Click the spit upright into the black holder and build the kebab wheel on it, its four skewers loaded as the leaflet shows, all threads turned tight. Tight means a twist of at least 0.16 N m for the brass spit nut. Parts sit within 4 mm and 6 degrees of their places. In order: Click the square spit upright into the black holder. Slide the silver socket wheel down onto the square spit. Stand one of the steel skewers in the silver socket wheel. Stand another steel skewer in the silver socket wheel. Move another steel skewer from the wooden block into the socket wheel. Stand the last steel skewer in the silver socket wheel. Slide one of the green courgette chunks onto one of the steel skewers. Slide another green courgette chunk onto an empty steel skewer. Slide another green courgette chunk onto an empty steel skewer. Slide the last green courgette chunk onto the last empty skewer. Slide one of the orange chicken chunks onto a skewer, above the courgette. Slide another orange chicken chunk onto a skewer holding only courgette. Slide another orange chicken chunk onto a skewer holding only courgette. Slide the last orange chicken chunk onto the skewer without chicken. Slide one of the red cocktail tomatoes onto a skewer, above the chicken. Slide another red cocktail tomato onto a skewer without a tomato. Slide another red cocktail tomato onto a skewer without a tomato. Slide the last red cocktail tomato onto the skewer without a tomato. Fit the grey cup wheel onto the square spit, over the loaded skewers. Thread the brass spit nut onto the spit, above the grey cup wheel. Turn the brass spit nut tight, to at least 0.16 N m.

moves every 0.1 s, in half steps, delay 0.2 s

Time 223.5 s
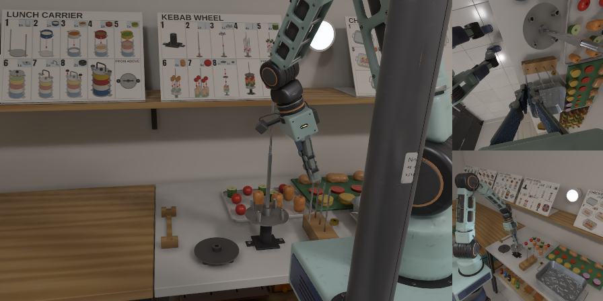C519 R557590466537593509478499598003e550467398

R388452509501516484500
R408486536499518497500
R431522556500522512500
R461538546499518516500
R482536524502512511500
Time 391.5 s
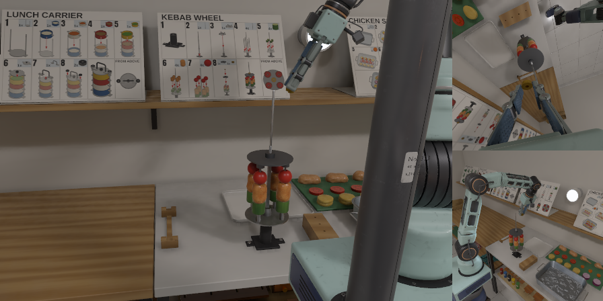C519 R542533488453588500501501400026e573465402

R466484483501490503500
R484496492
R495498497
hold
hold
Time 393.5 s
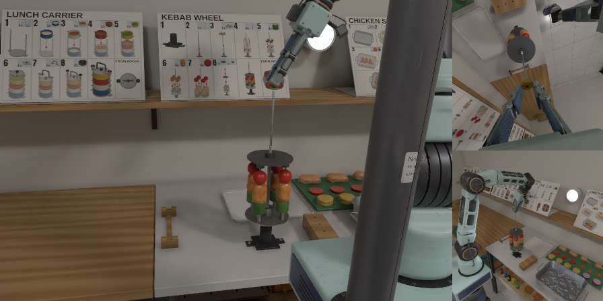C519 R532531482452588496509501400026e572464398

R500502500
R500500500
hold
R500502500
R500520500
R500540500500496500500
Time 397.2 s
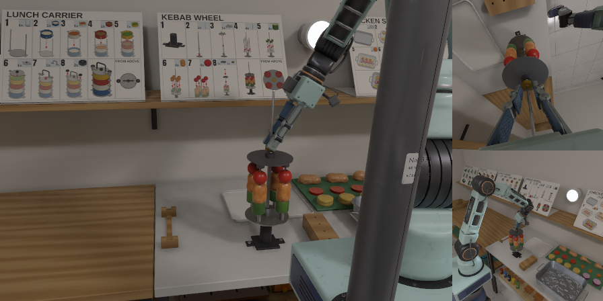C519 R532573482451587499505502400026e571468411

R499504497497596501500
R499504497497584501500
R499504497497570501500
R499504497497556501500
R498504499497546501500
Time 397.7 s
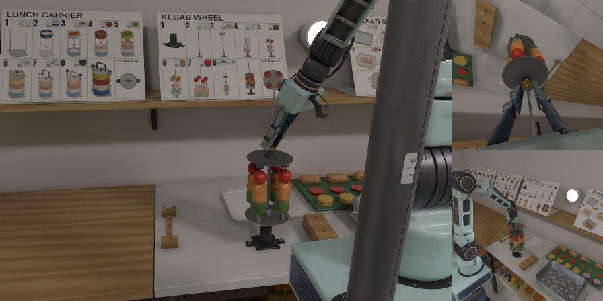C519 R532573482467587537427501432026e570461388

R498504499497542501500
R498504499497538501500
R498504499499538502500
R498504499499538502500
R498504499498542499500
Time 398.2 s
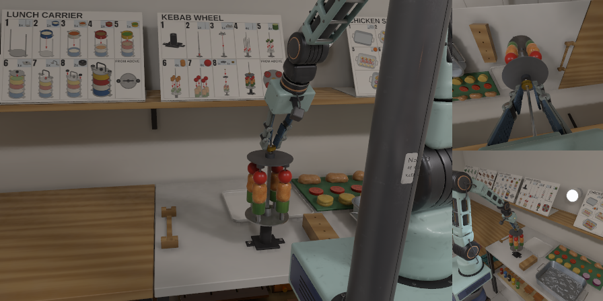C519 R531573482484587547405500468026e569461384

R498504499498548499500
R498504499497558501500
R497504501497568501500
R496504500498584499500
R496504502500594500500
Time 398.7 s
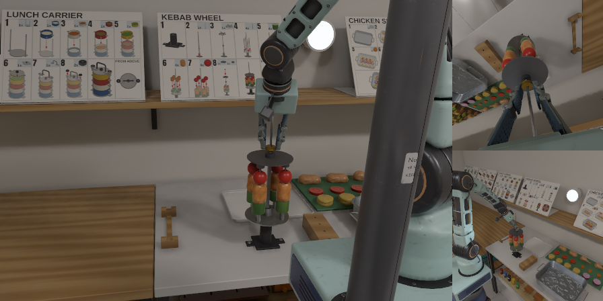C519 R531573482506587549401499514026e565461386

R496502502500598500500
R496502502500604500500
R498502503500604500500e439546577
R498502503502602501500
R498504503502602501500
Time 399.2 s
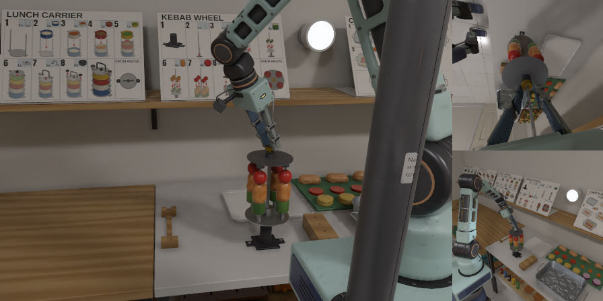C519 R530573482542587525450500586026e549468402

R498504503500602500500
R500504504500598500500
R500504504502590501500
R501502503503570499500
R499502502501546498500
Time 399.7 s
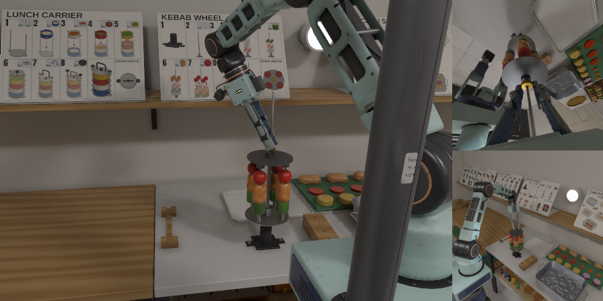C519 R530573483544588481539500592026e538483422

R499502502500522500500
hold
hold
R499502502500498500513
hold
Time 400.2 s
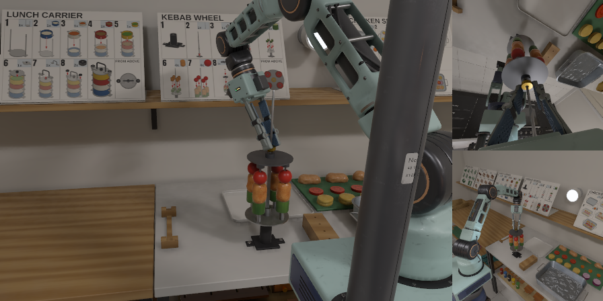C519 R530573483537588469564500576026e537488428

hold
R500500500500500500500
R500500500500498500500
R498500499500482500500
R498500499500462500500
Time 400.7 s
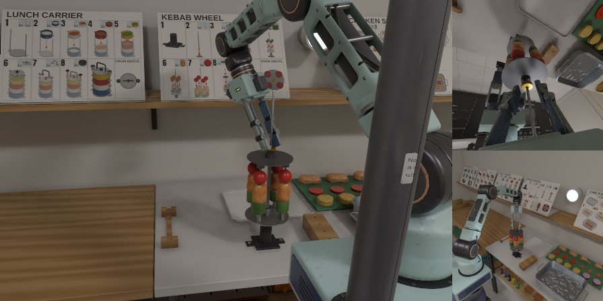C519 R530573483537588469564500577039e537488428

R499498497500434500500
R500498496500410500500e515450443
R500498496502400501500
R501498498502398501500
R501498498500396500500
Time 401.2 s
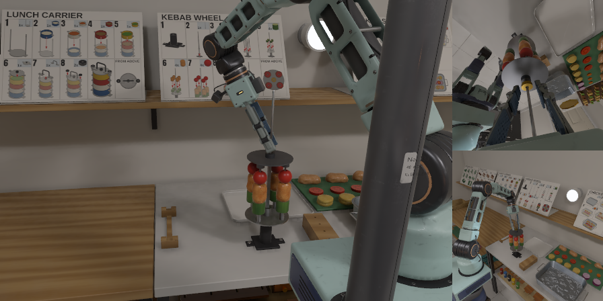C519 R530573483548588494514500599039e538481420

R502498497500398500500
R501498498500400500500
R503498499499400502500
R501500498499400502500
R501500498499404502500
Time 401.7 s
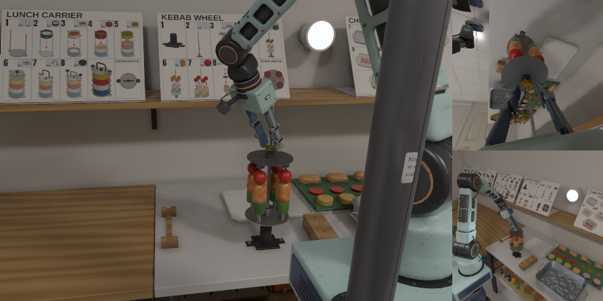C519 R530573482533587537426499567039e551467401

R501500498500414500500
R502500501500428500500
R499500502500440500500
R500500500500450500500
R502500501500458500500
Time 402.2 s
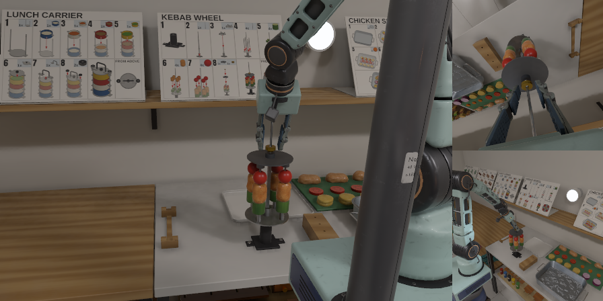C519 R531573482497587549400500494039e566461386

R502500501498462499500
R500500500498460499500
R500500500500460500500
R502500501500458500500
R500500500500452500500
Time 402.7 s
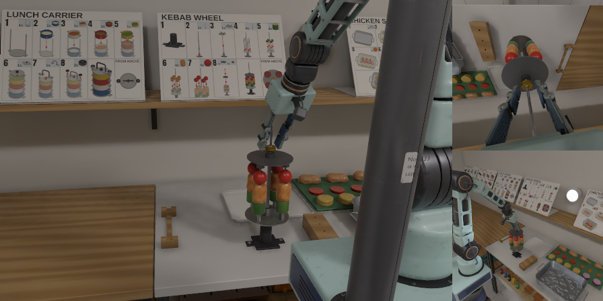C519 R531573482479587544410500457039e569461385

R499502502500442500500
R499500502500430500500
R499500502500414500500
R499500502500404500500
R501500503499398502500e502530594
